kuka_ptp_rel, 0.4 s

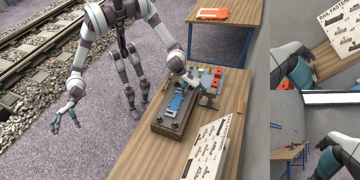R joints 3 35 22 115 -19 -47 90, 613 -669 275, 77 -22 -60, 21 -79 57, 119, tips 21 -14 152, 30 130 154, 6 130 155. L joints 51 17 -33 101 -4 -102 61, 761 149 193, 5 3 -100, -82 -57 -5, 101, tips 22 1 153, 30 -118 155, 6 -121 154. Torso joints 521. Base. Camera 1362 -418 1112, -67 20 -71, 44 88 -17

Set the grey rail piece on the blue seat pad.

R: PTP_REL {A1 -0.04, A2 0.02, A3 0.08, A4 0.13, A5 0.04, A6 -0.05, A7 0.00}
L: PTP_REL {A1 9.19, A2 2.58, A3 -2.31, A4 -13.80, A5 1.54, A6 -3.67, A7 -11.40}
L: GRIP(99.9)
L: SET_thumb({thumb_x -0.9, thumb_y 5.1, thumb_z -1.1})
L: SET_index({index_x 0.0, index_y -1.7, index_z -1.1})
L: SET_middle({middle_x 0.0, middle_y 1.4, middle_z 0.1})
